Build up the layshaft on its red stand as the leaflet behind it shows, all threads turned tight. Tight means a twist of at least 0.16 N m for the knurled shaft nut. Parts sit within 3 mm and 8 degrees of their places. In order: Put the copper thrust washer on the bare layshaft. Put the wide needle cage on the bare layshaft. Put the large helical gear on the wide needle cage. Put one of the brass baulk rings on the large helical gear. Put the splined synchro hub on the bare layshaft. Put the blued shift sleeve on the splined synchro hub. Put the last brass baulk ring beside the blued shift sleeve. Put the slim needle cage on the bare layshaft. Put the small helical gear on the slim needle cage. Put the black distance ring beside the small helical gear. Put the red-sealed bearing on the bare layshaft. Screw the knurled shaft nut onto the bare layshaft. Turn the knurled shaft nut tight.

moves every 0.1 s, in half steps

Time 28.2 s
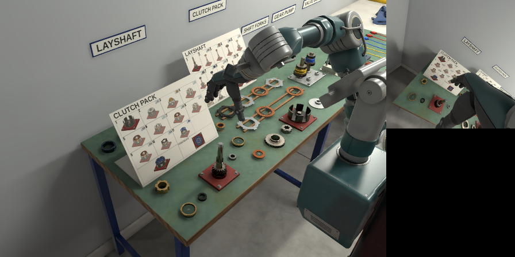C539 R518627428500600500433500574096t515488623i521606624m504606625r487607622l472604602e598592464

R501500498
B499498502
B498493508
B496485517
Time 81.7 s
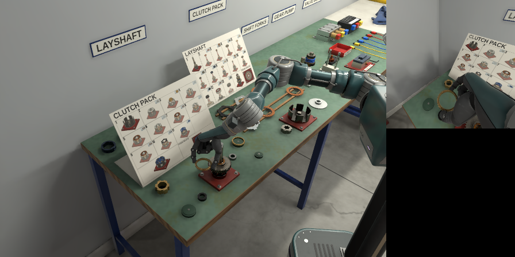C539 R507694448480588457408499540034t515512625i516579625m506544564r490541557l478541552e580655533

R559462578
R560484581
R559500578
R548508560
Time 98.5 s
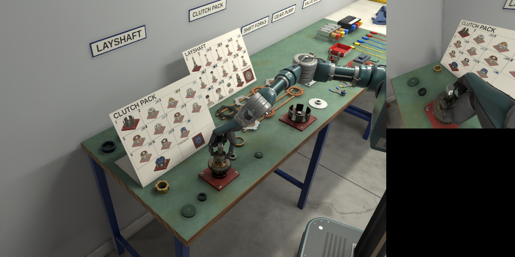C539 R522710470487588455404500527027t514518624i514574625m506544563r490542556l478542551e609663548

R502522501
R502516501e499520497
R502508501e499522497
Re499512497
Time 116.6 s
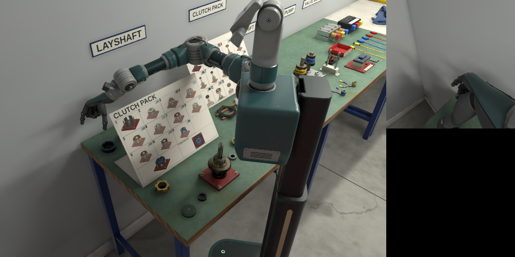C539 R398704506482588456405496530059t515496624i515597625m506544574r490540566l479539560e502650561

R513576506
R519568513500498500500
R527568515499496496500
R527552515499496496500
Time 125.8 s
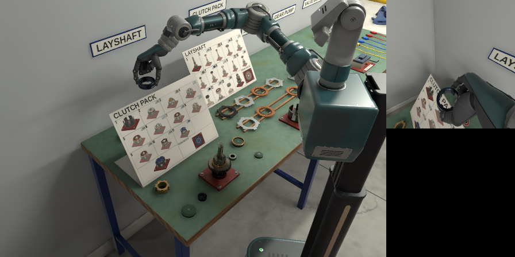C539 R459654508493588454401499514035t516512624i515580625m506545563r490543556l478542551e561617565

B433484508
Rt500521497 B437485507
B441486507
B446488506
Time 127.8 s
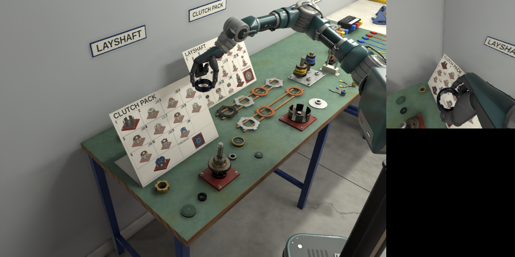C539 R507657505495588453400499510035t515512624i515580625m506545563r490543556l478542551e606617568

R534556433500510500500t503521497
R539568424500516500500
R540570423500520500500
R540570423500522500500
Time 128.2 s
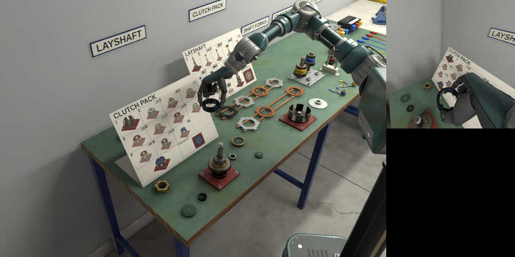C539 R514671491490588454402499520035t517512624i515580625m506545563r490543556l478542551e603616566

R537568424500524500500
R537568424500524500500
R536564428500522500500
R529548444500518500500
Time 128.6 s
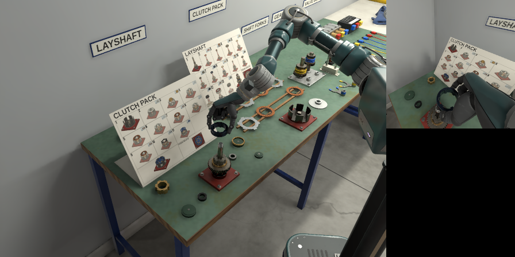C539 R521685475483588456407499536035t517512624i515580625m506545563r490543556l478542551e592620557

R521530463500514500500t500521497
R512514483
R506504494
hold
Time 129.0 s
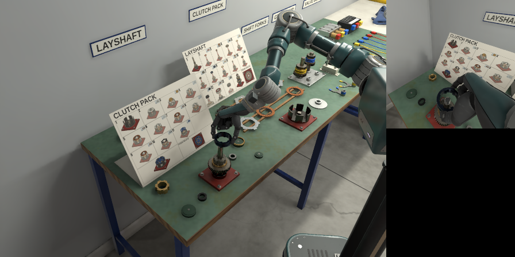C539 R524690470480588458409499541035t516512624i515580625m506545563r490543556l478542551e588622553

hold
hold
hold
R501498498500502500500
Re499494496
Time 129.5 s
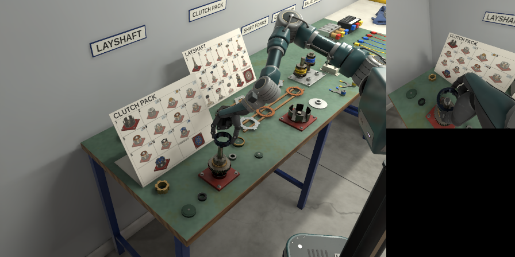C539 R524690470480588458409499542035t516512624i515580625m506545563r490543556l478542551e587622553

R501500498
hold
hold
hold
R496508499
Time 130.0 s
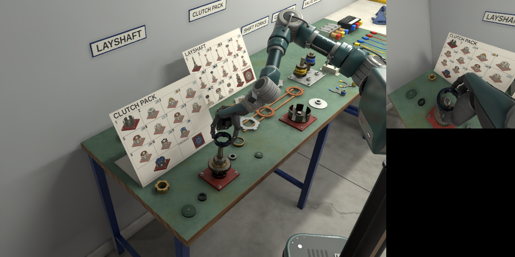C539 R523690470480588458409499542035t516512624i515580625m506545563r490543556l478542551e587621552

R492520498
R492534498
R499542497
R503556499
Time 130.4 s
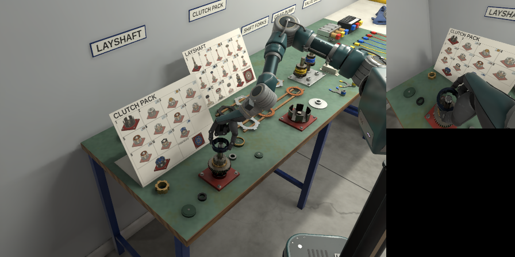C539 R522698470480588457409500542035t516512624i515580625m506545563r490543556l478542551e585625552

R503560499500500500500
R503552499
R503540497
R503532497
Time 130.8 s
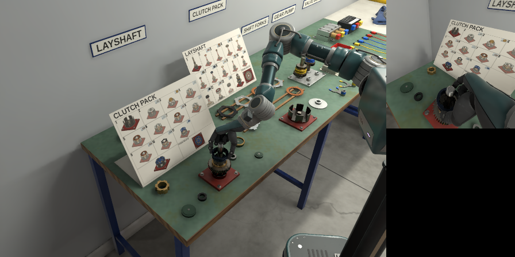C539 R522709470480588457409500542035t516512624i515580625m506545563r490543556l478542551e583633551

R503530499e495516496
R501526498
R501520498
R503508499
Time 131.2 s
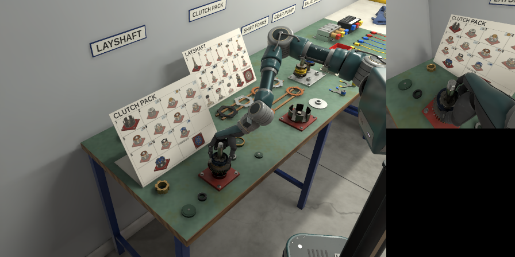C539 R522714470480588457409500542035t516512624i515580625m506545563r490543556l478542551e582636550

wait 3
R501500496t501511499i501490499
Rt501500500i500499500
Rt500499500i500501500
Rt500499500i500501500
Rt500499500i500502500
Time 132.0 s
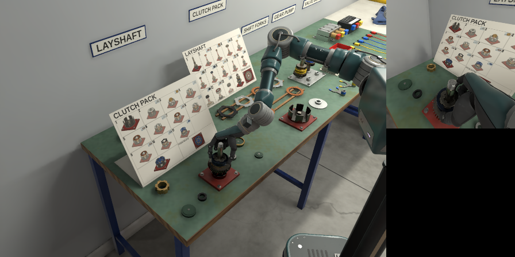C539 R522714470480588457409500542039t516510624i515583625m506545563r490543556l478542551e582636550

Rt500498500i500502500
R503498499t500492500i500509500m500499504r500498503l500499503
Rt499489500i500511500m500498507r500499503
Rt499491500m500498508r500498506l501498506
Rt500496500m500500506r500500504l500499504
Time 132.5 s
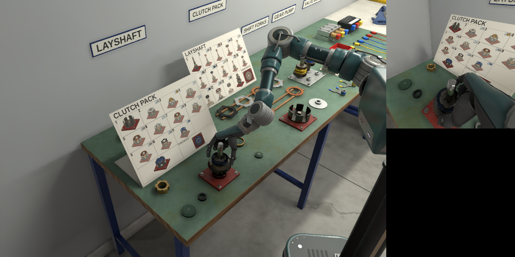C539 R522714470480588457409500542053t515500625i515593625m506543569r490542560l478540554e582636550

Rt500499500m500501504r500499503l500500503
Rm500501503r500500502l500500502
R503492499r500500502
R503478499r500500502
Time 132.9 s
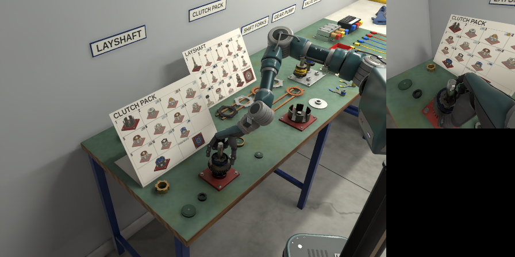C539 R522713470480588457409500542055t515499625i515594625m506544574r490541563l478540558e582636550

R508464509500504500500r500500502l501500501
R518456529500512500500
R531470552500522500500r500499501
R538494569500532500500r500499501l500499501e531496535
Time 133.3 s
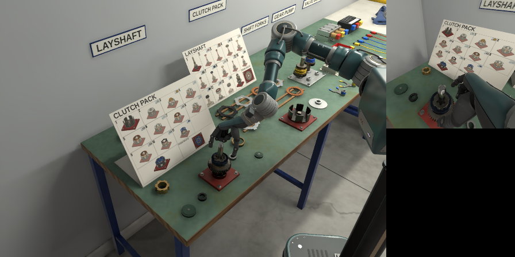C539 R525706477476588459413500550055t515499625i515594625m506544574r490541565l479540559e587632555

R542518577501538498500
R540528576502540501500
R541532574502540501500
R543532575500540500500
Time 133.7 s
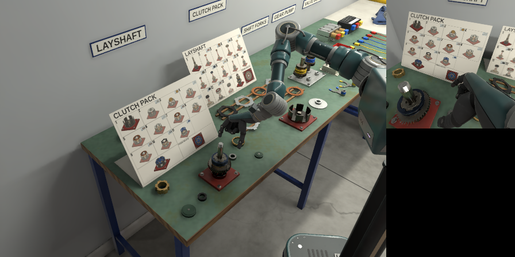C539 R533711494466588467431500572055t515499625i515594625m506544574r490540566l478539560e592636562

R543532575501540498500
R541534574503540499500e524522525
R538540569502540501500e518520521
R536548564500538500500
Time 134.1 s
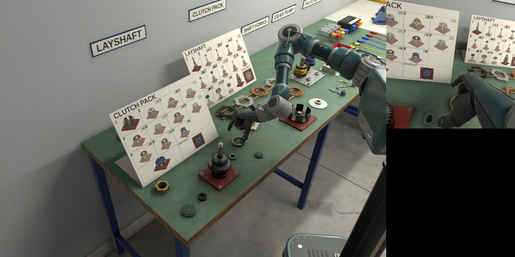C539 R541718510458588479454500589055t515499625i515594625m506544574r490540566l478539560e597641567

R528546549500534500500
R519542527503528499500
R508526509503518499500
R503512499
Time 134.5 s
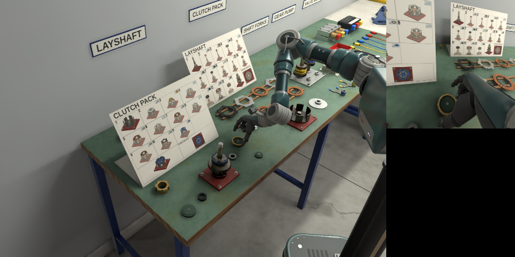C539 R545727518455588488473500596055t515499625i515594625m506544574r490540566l478539560e597647566

R503502499500502500500
hold
hold
R501512496t500504500i500494500
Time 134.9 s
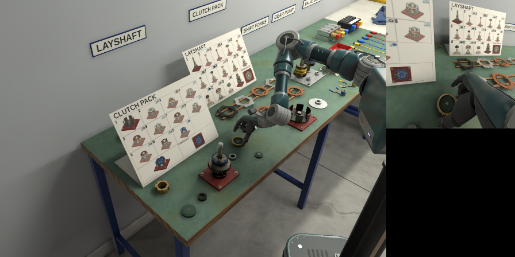C539 R545728518455589488474500597055t515499625i515594625m506544574r490540566l478539560e597647566

R501524496
R503526497499502502500t500504500i500494500
R503518497t500504500i500497500
R503510497t500504500i500498500
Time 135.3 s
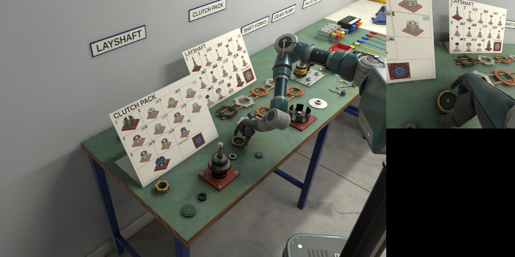C539 R545732518454588488475500597047t515504625i515588625m506544574r490540566l478539560e596650565

Rt500501500i500497500
Rt500506500i500492500m500500499r500500499l500501499
Rt500501500i500499500m500500501r499500500l501500500
Rt500501500i500498500
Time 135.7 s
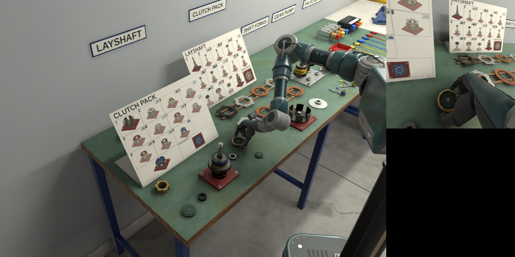C539 R546733518454588488475500597040t515508625i515583625m506544574r490540566l479539559e595650565

Rt500503500i500495500m500500501r500500501l500500501
Ri500495500
Ri500495500
Ri500498500
Rt501508499i501491499m500500498r500500498l501500498
Rt501515499i502485498m500500497r500500497
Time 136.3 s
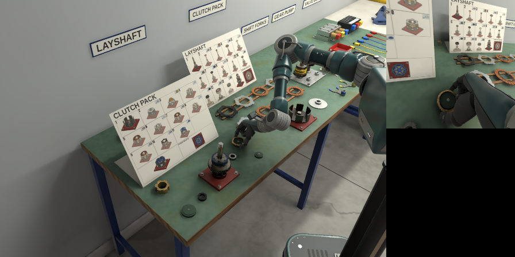C539 R546733518454588488475500597036t515510624i515578625m506544574r490540565l479539559e595650565

Rt501517498i502483497m500500497l501500497
R501496498t501519498i502481497m500500497r500500497l501500497
R501480498i501482497m500500497r500500497
R501460496m500500497r500500497l501500498
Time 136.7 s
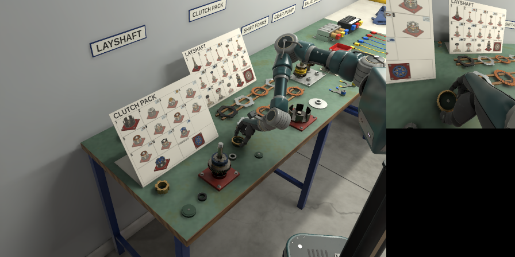C539 R545730518454588488475500597035t515511624i515577625m506544570r490540562l479539556e596650565

R497434484m500500497r500500497l500500498
R489412469
R481406454m500500497r500501497l500500498
R476408444e469452467
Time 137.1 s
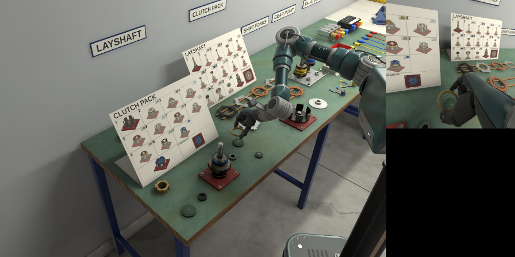C539 R543713511454588488475500597035t515511624i515577625m506544566r490540559l479539553e594642564

R472412438m500500497r500501498l500501498e464450461
R471416434
R471424427
R469432421m500501498r499501499l500501499
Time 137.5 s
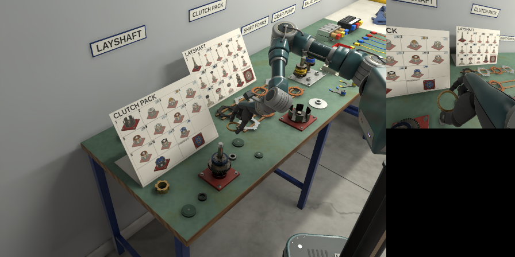C539 R536696497454588489475500597035t515511624i515577625m506544564r490541557l479540552e586633554

R463444412500498500500e456456422
R461460407e457454412
R458482404r500501499l500501499e457476406
R461498407500500500500
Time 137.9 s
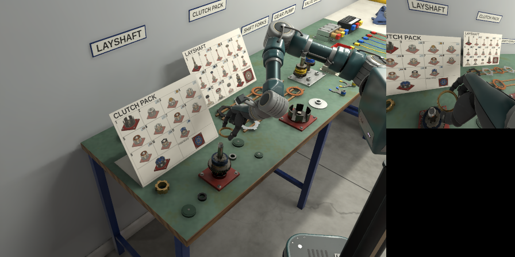C539 R527689477454588489475500597035t515511624i515577625m506545563r490542556l478541551e576625536

R471506427
R482504452
R493500477
hold
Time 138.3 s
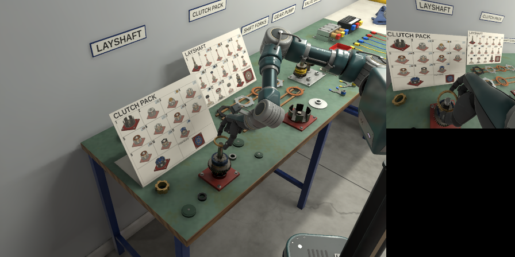C539 R523690469455588489475499597035t515511624i515577625m506545563r490542556l478542551e572626525

hold
hold
R498516506
R494534511
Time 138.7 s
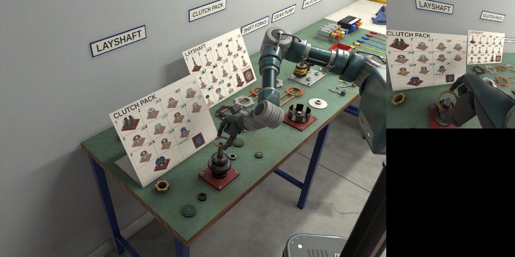C539 R522692470455588488475500597035t515511624i515577625m506545563r490542556l478542551e572627526

R497550510
R501560503
R503564499
R503558497
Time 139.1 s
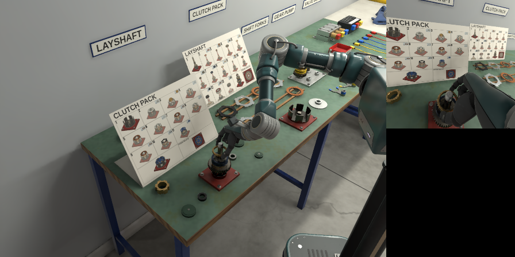C539 R522705471454588488475500597035t515511624i515577625m506545563r490542556l478542551e571634525

R503544497
R503528499
R503512499
hold
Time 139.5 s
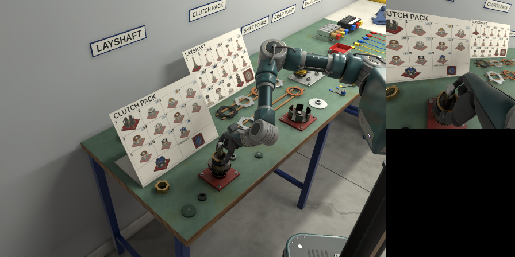C539 R522710471454588488475500597035t515511624i515577625m506545563r490542556l478542551e570638524

hold
R501500498
Rt500514499i501486498r500501500
Rt500505500i501495500
Rt500499500i500501500r500499500
Rt500499500i500501500r500499500
Rt500498500i500502500
Rt500498500i500502500
Rt500495500i500507500m500500502r500500501l500499501
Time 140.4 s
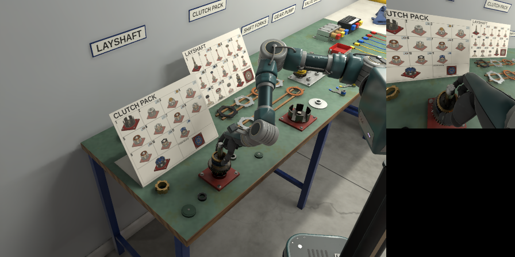C539 R522710471454588488475500597040t516508624i515580625m506545563r490542556l478542551e570638524

Rt500491500i500510500m500499506r500499504l501497503
Rt499494500m500498507l500499504
Rt499499500m500499507r500499507l501499503
R503496499t500502500m500500506l501500505
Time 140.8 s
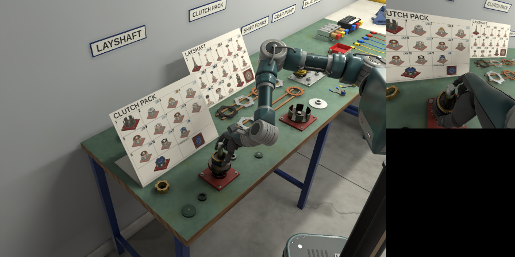C539 R522710471454588488475500597050t515501624i515590625m506543570r490541561l478540554e570638524

R503482499r500500504
R501460498r500500502l500500504
R501430496t500501500m500500501r500500502
R503404497
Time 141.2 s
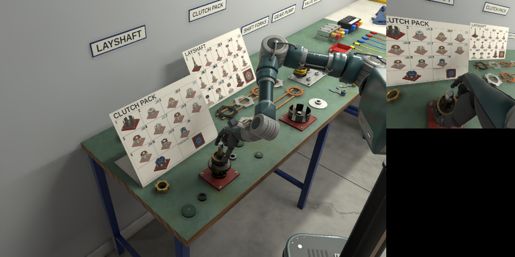C539 R522702471454588488475500597049t515503624i515590625m506543574r490540565l479539559e571633526

R503392497
R503388499e519424506
R503388499e525414502
R501388496e527420500
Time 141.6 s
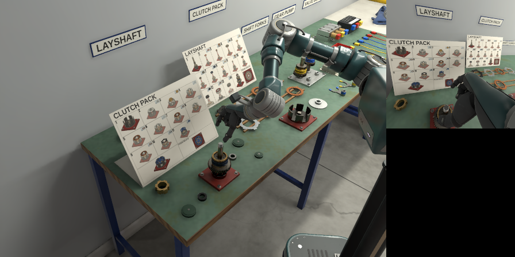C539 R522679471454588488475500597049t515503624i515590625m506543574r490540566l478540559e575618527

R501390496e532420498
R503396499e533428496
R503418497e524450497
R503446499e518466497
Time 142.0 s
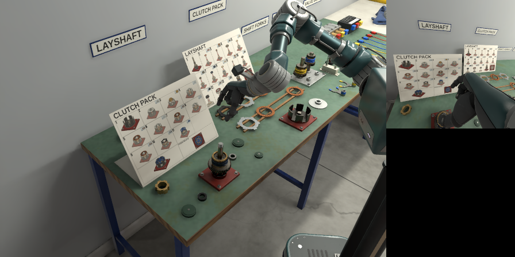C539 R522658471454588489475500597049t515503624i515590625m506543574r490540566l478540559e581603527

R501474498e512478495
hold
R501500496500500500500
hold
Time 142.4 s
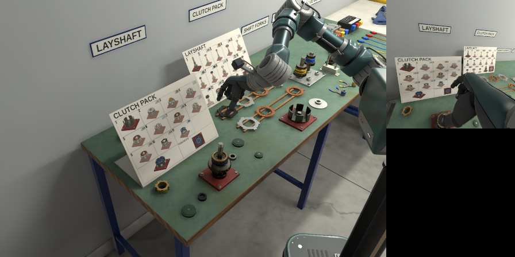C539 R522655471455588488475500597049t515503624i515590625m506543574r490540566l478540559e583600526

hold
B504499499
B511497498
B519495497
B527493495
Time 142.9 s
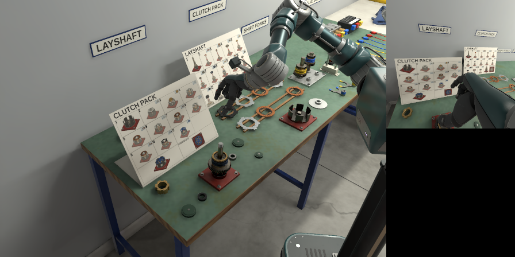C539 R519654473454588489475499597049t515503624i515590625m506543574r490540566l478540559e579600528

B533492494
B539490493
B543489492
B547488491
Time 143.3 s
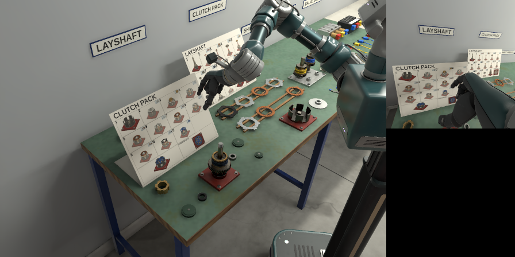C539 R503655481454588490477500597049t515503624i515590625m506543574r490540566l478540559e565600535

B549487491
B550486491
B550486491
B550487491
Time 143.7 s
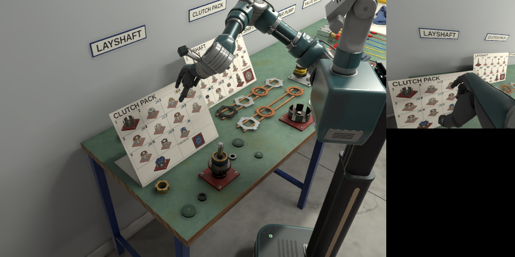C539 R483655494454588491480500598049t515503624i515590625m506543574r490540566l478540559e547600545

B548488492
B544489492
B539490493
B534491494
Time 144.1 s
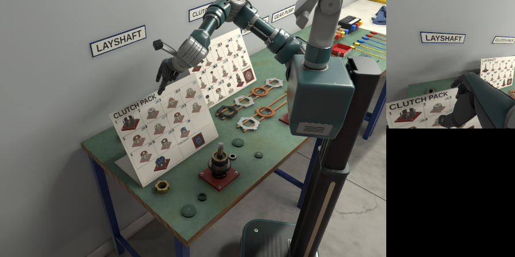C539 R465655504454588492482500598049t515503624i515590625m506543574r490540566l478540559e530600555

B527493495
B520494496
B513496497
hold
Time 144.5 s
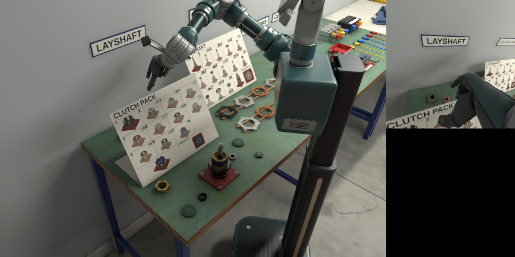C539 R457655510454588492483500599049t515503624i515590625m506543574r490540566l478540559e522600560

hold
hold
hold
hold
